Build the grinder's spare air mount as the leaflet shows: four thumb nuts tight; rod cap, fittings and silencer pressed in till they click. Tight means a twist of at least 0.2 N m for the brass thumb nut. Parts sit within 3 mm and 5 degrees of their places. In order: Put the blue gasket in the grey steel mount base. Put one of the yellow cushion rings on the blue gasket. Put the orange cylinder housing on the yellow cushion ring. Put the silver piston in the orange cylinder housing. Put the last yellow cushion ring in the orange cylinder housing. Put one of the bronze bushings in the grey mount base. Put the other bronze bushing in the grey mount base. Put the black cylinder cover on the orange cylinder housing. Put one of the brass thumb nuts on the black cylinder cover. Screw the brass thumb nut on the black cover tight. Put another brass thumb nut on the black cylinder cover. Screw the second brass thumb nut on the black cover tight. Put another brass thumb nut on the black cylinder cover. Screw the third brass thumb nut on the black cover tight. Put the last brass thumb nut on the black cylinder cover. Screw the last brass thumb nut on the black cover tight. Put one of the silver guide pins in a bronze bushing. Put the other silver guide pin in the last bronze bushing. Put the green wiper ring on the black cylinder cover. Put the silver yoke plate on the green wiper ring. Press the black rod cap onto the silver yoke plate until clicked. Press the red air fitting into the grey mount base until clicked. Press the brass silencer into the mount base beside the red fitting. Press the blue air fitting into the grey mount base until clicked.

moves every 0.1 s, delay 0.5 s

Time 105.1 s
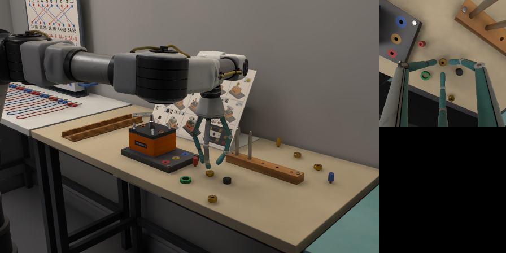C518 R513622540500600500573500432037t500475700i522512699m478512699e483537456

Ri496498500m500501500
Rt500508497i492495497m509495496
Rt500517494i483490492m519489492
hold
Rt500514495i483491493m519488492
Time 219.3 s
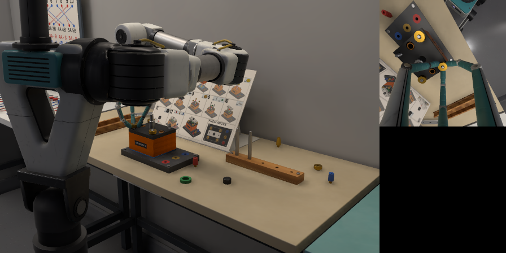C518 R452603584500600500407500538020t500483698i515509699m487509698e524545533

R498498500500428500500t500501500
R498498499500428500500
R499498499500428500500
R499499499500427500500
R499499499500427500500
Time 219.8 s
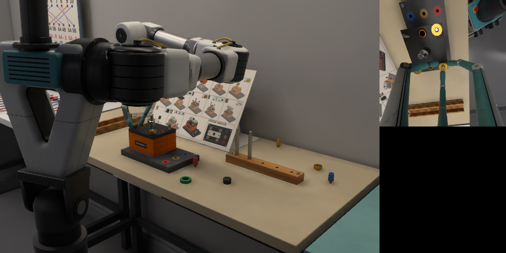C518 R452602584500600500405500468024t500481698i516510699m484509699e524543534

R499499499500427500500
R499499500500428500500
R499499500500428500500
R499499499500428500500
R499499499500427500500m503501500
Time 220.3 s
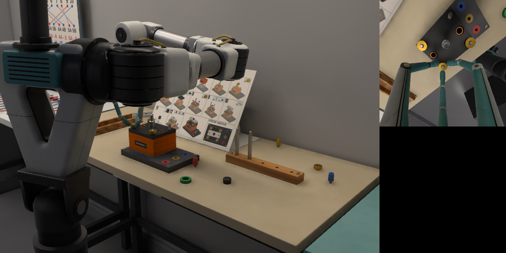C518 R452602584500600500475500403024t500482698i516510699m484509699e524541534

R499499499500427500500
R498499500500427500500m501500500
R498499500500428500500m501499499
R499499500500428501500
R499499499500428500500
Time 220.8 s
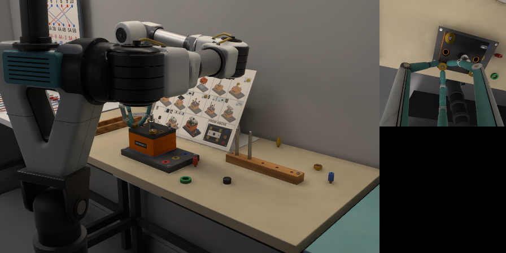C518 R452602584500600500566500425024t500482698i516510699m484509699e524540534

R499500499500427500500
R499500499500427500500
R499501500500427500500m501500500
R499502500500428500500
R499502500500428500500
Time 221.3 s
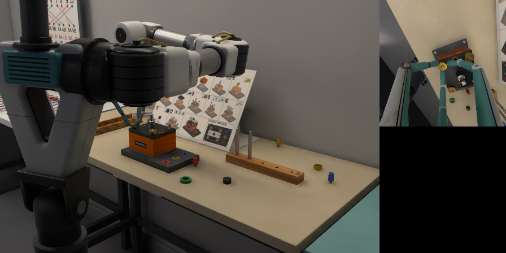C518 R452602584500600500599500514024t500482698i516510699m484509698e524539534

R499502499500431500500t500497501i499499501m500500501
R499501499500447500500i498498501m502499501
R499500499500467500500i497498501m502498501
R498499499500484500500i500499500m504498500
Rm504497500
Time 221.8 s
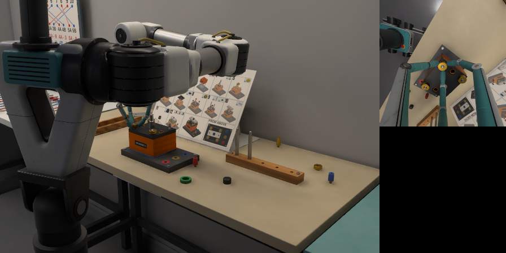C518 R452603584500600500543500590024t500482698i516510699m485509698e524539533

Rt500507498i489493496m509495497
Rt500515495i479488492m519490492
Rt500520493i473484488m526486487
R499499499t500514495i477487490m522488490
R498499499500504500500t500515495i475486489m524487489
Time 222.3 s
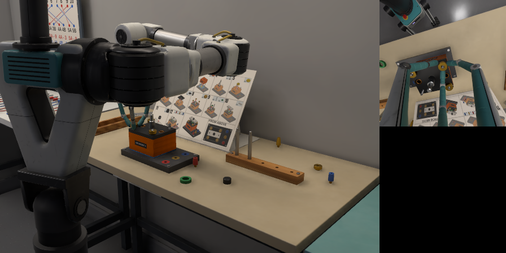C518 R452603584500600500496500600024t500479699i516509700m486508700e525539533

R498499499500522500500t500516495i473485488m525487489
R498499499500544500500
R498499499500560500500
R498499499500569500500
R498499500500572500500
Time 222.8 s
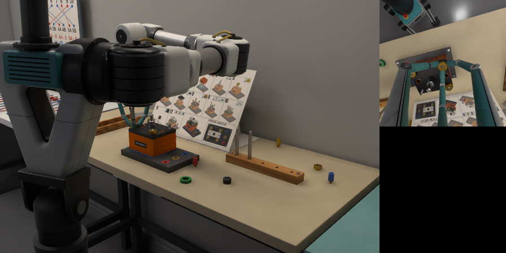C518 R452603584500600500496500600018t500483698i513508699m487506699e525539533

R498499500500573500500m526488489
R498499500500573500500
R498499500500573500500
R498499500500574500500
R498499501500574500500m527489488
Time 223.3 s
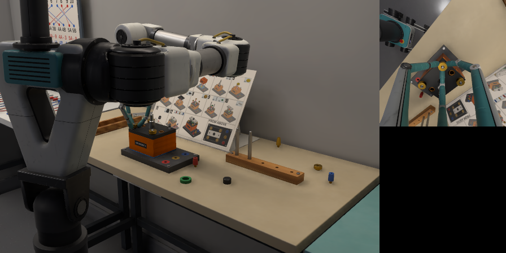C518 R452603584500600500565500576018t500484698i513508699m487506699e525539533

R499499501500574500500
R499499501500573500500
R499499501500573499500
R499499501500574499500
R499499501500574499500
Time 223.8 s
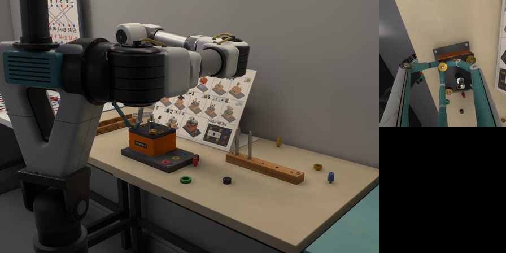C518 R452603584500600500599500487018t500484698i513508699m487506699e524540533

R500499501500574500500
R500499500501574500500
R500499500501574500500
R500499500500574499500
R500499500500574500500
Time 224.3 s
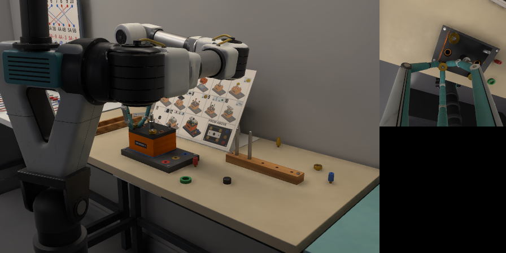C518 R452603584500600500543500410018t500484698i513508699m488507699e524541534

R500499500500574500500
R500499500500573500500
R500499500500573500500
R500499499500573500500
R500499499500574499500
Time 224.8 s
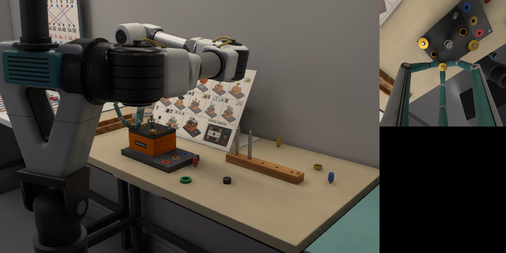C518 R452603584500600500447500415018t500484698i514508699m488507699e524543534

R499499499500570499500t500511496i479489491m520491492
R499499499500550500500t500504499i493496498m507497498
R499498499500523500500t500499500i501500500m499500500
R499497499500488500500t500499500i501501500m499501500
R499497499500459500500t500498500i501501500m499500500
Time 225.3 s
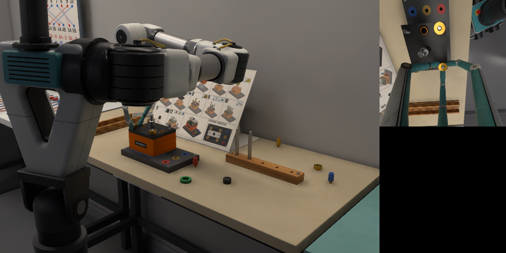C518 R452603584500600500400500499018t500484698i514508699m488507699e524545533

R499497499500440500500t500498500i501501500m499501500
R499497499500432500500i501500500
R498497499500429500500t500501500m500501499
R498497500500428500500t500502500
R498498500500428500500
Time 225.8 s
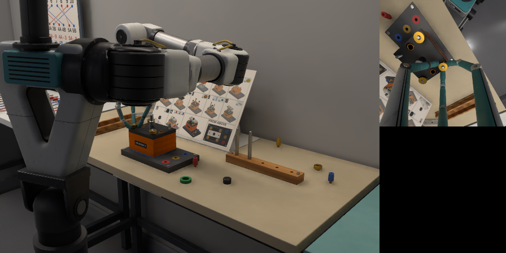C518 R452603584500600500403500523023t500482698i516510700m485508700e524545533

R499498500500427500500
R499499499500427500500
R499499499501427500500t500499500i502501499m498501500
R499499499501428500500m497501500
R499499499501428500500i502501500
